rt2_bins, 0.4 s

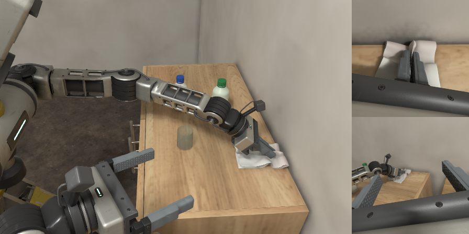R 447 -241 250, 88 47 -7, 47 -88 1, 110. L 759 40 17, 76 -19 -62, -25 -97 0, 5. Camera 443 -560 610, 5 80 -60, 100 -7 0

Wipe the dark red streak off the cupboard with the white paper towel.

0 128 128 128 128 128 128 0 129 140 128 130 131 131 244
